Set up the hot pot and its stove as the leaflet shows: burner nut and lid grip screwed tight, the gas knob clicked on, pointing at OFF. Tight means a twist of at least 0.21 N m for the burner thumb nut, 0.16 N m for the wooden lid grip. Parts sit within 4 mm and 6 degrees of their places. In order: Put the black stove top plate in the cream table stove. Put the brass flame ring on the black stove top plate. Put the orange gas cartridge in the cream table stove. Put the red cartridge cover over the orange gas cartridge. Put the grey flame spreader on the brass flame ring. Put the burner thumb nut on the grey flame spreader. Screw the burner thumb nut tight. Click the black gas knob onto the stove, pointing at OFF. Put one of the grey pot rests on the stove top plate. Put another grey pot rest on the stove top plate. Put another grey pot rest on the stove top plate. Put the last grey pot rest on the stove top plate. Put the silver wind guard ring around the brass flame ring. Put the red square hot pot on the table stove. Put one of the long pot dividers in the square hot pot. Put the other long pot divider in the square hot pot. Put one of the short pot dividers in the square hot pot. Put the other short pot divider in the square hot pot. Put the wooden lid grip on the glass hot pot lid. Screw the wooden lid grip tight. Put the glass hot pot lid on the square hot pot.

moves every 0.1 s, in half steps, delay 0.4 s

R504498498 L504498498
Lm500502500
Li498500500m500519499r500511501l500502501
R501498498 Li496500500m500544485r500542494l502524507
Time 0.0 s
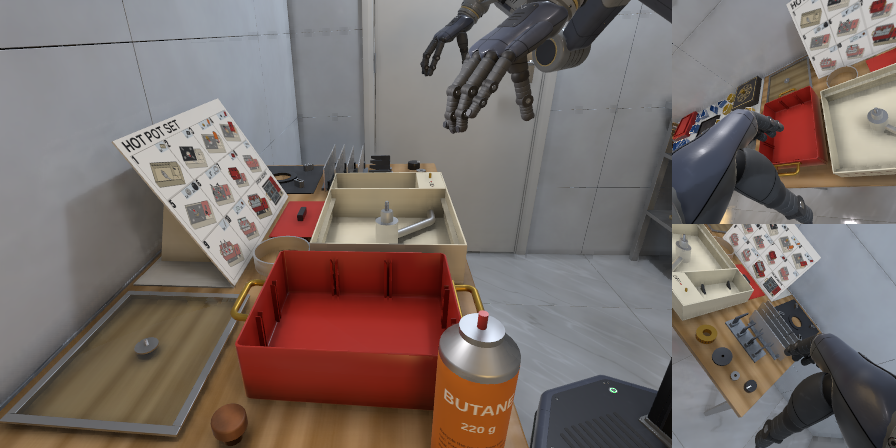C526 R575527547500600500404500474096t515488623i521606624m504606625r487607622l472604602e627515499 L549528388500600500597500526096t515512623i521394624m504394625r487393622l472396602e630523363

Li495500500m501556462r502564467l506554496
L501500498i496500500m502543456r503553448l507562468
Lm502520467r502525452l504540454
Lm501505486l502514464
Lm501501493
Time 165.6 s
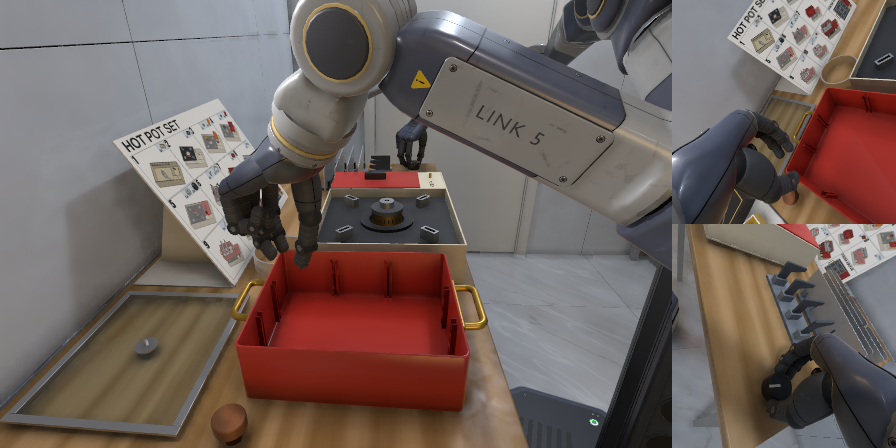C526 R554594550500600500422500437034t515521625i524570626m506569625r490540566l478539560e623527517 L482551342500600500574500433024t515473624i524434625m507434625r490460566l479461560e564534295

Rt502526492i498485496m500488496r500500497l500500497
Rr500500497
Rt503527491m499487495
Rt503528491i498485496r500500497l501501498
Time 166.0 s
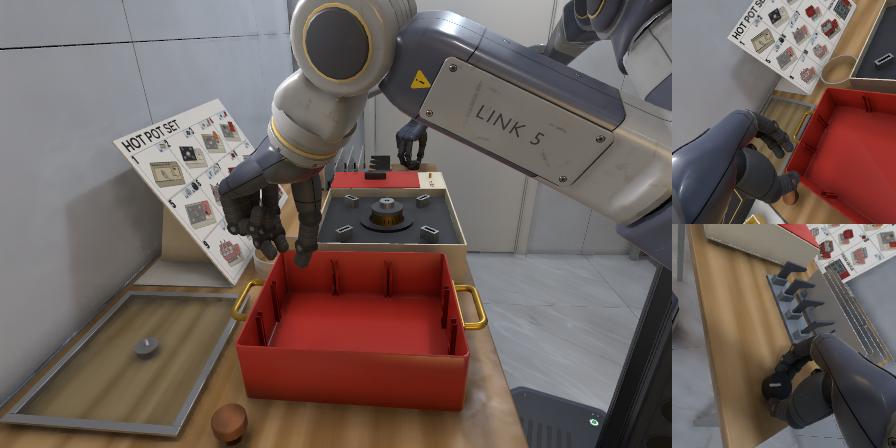C526 R554594550500600500422500437030t515525624i524570625m506569625r490540563l479539557e623527517 L482551342500600500574500433024t515473624i524434625m507434625r490460566l479461560e564534295

R503494500t503529490i498484495l501501498
R501474498m500487495r500501497l500501498
R502456491500504500500t503530490i498483495m500486495l500501498e525486506
R501452468500514500500t503530489e551496498
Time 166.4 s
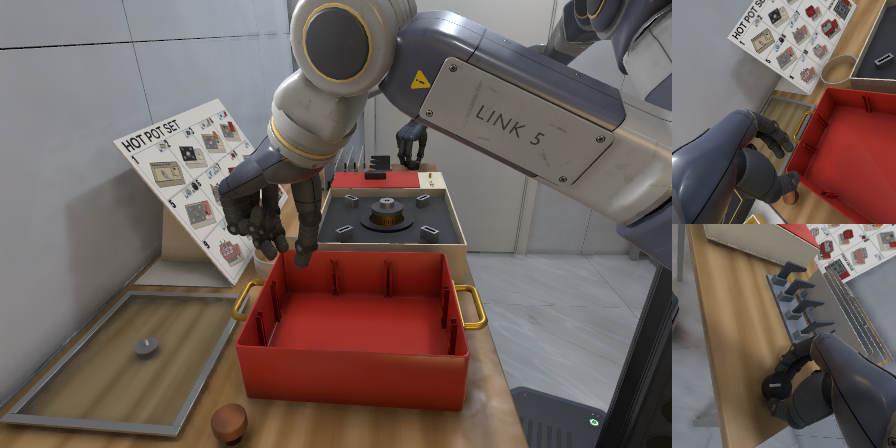C526 R554594550500600500422500437030t515525624i524570625m506569625r490540560l479540554e623527517 L482551342500600500574500433024t515473624i524434625m507434625r490460566l479461560e564534295

R499456444500526500500t504531489r499501499l500501499e571510486
R497464430500532500500t504532488i497483495e572518477
R497472425500534500500t504534488i497482495m500484494r499501499e563520472
R495476421499534502500t504534487i497481495r500502499e554518471
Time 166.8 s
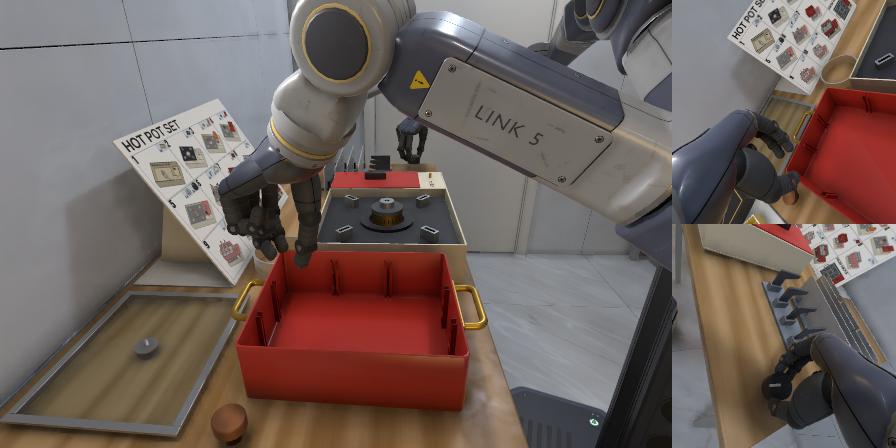C526 R554586548500600500419500441029t514524624i525569625m506568625r491540557l479541552e630526517 L482551342500600500574500433024t515473624i524434625m507434625r490460566l479461560e564534295

R493478422499536502500i497481494
R495478424499536502500
R496476422497534500500
R498476423498534499500
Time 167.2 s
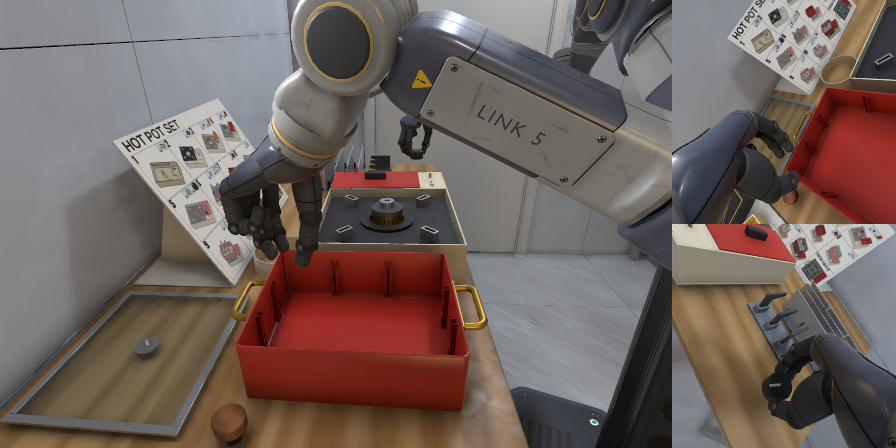C526 R552579529500600500406500467029t514525624i524569626m506568625r490542556l478542551e645529511 L482551342500600500574500433024t515473624i524434625m507434625r490460566l479461560e564534295

R498478423500536500500e516510485
R496478422500536500500
R495476424498534499500
R497476425498536499500
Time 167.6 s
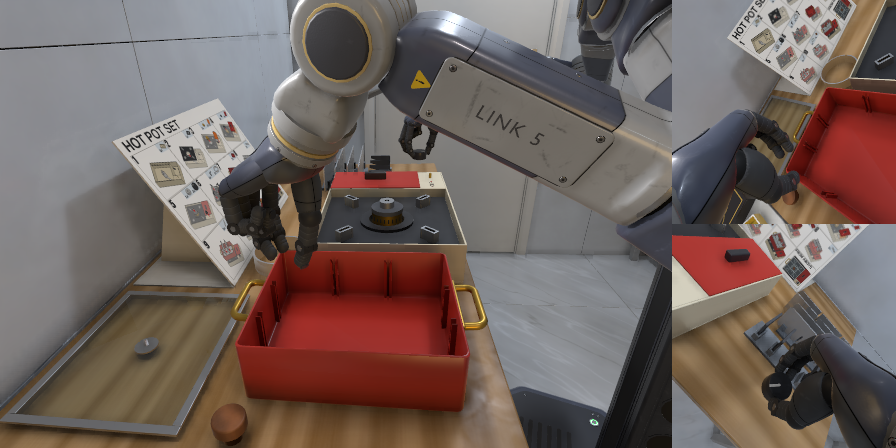C526 R551575515500600500400500490029t514525624i524569625m506568625r490543556l478542551e652533506 L482551342500600500574500433024t515473624i524434625m507434625r490460566l479461560e564534295

R497478425500536500500
R495478424500536500500
R495478426500536500500
R497478428500534500500
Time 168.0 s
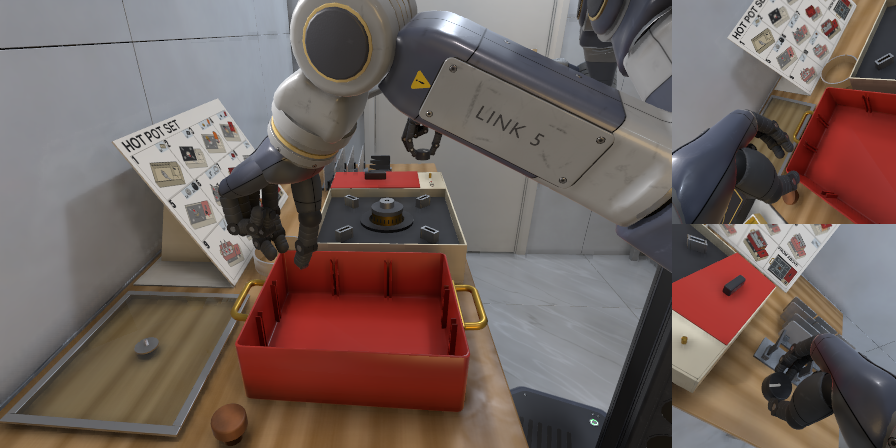C526 R550569495500600500402500521029t514525624i524569625m506568625r490543556l478542551e651538502 L482551342500600500574500433024t515473624i524434625m507434625r490460566l479461560e563534295

R497478430500532500500
R496482442500528500500
R498488456500522500500
R502492471500514500500
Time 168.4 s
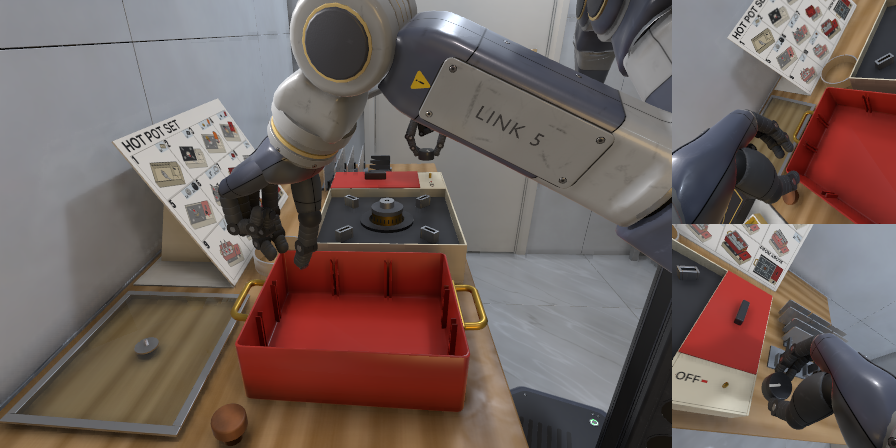C526 R549564479500600500411500546029t514525624i524569625m506568625r490543556l478542551e638547499 L482551342500600500574500433024t515473624i524434625m507434625r490460566l479461560e563534295

R504496485498508499500
R502498494
hold
hold
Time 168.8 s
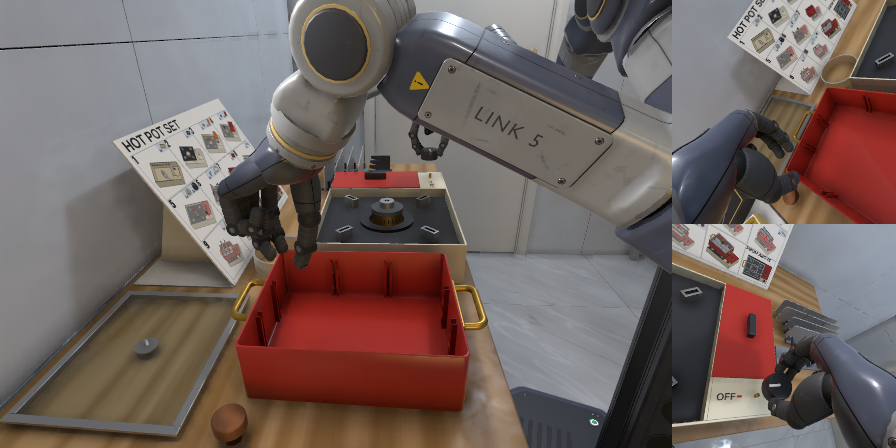C526 R548562470499600500419499558029t514525624i524569625m506568625r490543556l478542551e623552496 L482551341500600500574500433024t515473624i524434625m507434625r490460566l479461560e563534295

hold
R502500501502500501500
R504500501
R506502499502502501500
R506506499502502501500
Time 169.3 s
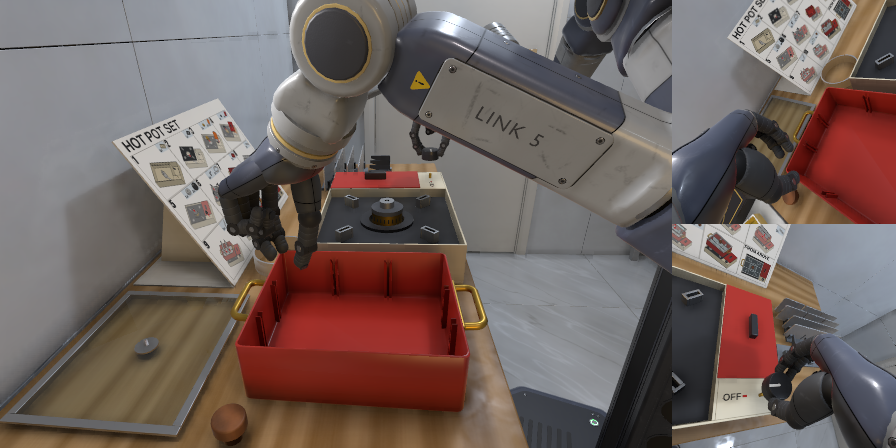C526 R548562469500600499420500559029t514525624i524569625m506568625r490543556l478542551e622552496 L482551341500600500574500433024t515473624i524434625m507434625r490460566l479461560e563534295

R504516501
R504526501
R503530500
R503528500
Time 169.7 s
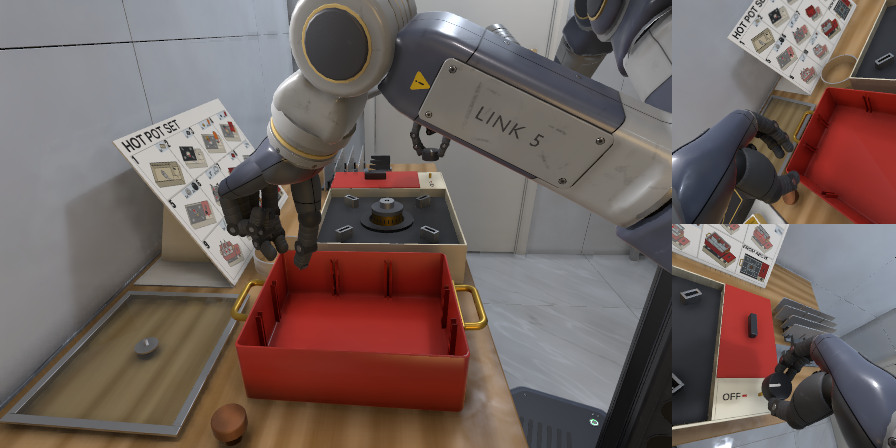C526 R549563469499600501420499560029t514525624i524569625m506568625r490543556l478542551e623552495 L482551341500600500574500433024t515473624i524434625m507434625r490460566l479461560e563534295

R503526500
R502520501
R502510501
hold
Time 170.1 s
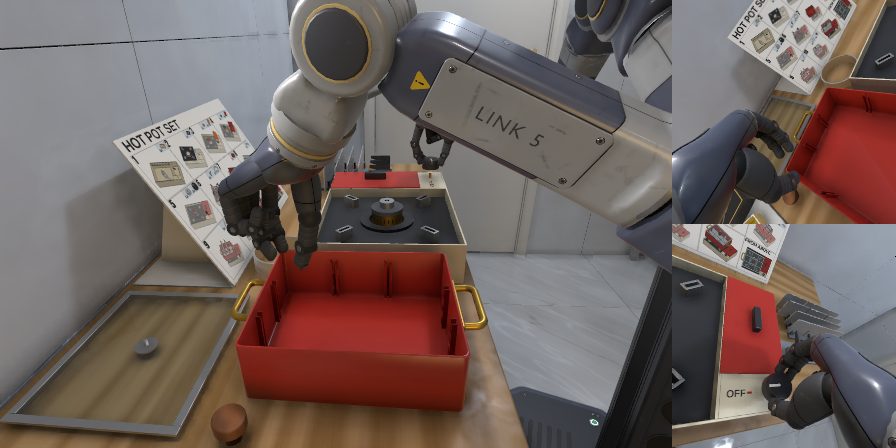C526 R549569469499600501420499560029t514525624i524569625m506568625r490543556l478542551e628552495 L482551341500600500574500433024t515473624i524434625m507434625r490460566l479461560e563534295

hold
hold
hold
R503498502
